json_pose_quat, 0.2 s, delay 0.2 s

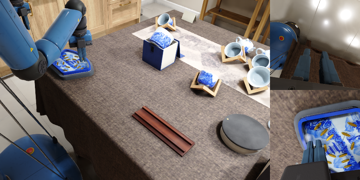R 426 6 834, 0 0 -100, -92 40 0, 5. L 331 399 858, 0 0 -100, 98 21 0, 22. Base. Camera 22 -744 1383, 53 53 -66, 73 -68 4
{"right": {"position": [0.426, 0.006, 0.834], "rotation": [0.001, -0.548, 0.837, 0.000], "gripper": 0.005}, "left": {"position": [0.331, 0.399, 0.858], "rotation": [0.001, 0.628, 0.779, 0.000], "gripper": 0.022}, "base": [0.000, 0.000, 0.000]}

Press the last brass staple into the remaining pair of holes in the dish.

{"right": {"position": [0.428, 0.010, 0.833], "rotation": [0.001, -0.550, 0.835, 0.000], "gripper": 0.000}}
